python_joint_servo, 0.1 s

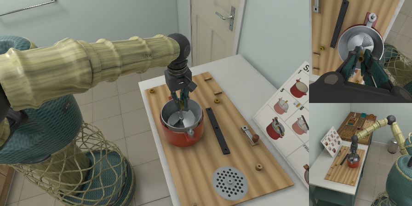R joints 132 20 51 103 -53 -65 -53, 702 0 203, 0 0 -100, -92 -39 0, 14. Torso joints 610. Camera 757 -513 747, -21 67 -72, 98 13 -16
arm.servo_j([2.303, 0.352, 0.896, 1.792, -0.921, -1.139, -0.919])
arm.gripper.move(0.014)
torso.move(0.610)

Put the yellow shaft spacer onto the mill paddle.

arm.servo_j([2.288, 0.346, 0.881, 1.800, -0.935, -1.111, -0.913])
arm.gripper.move(0.000)
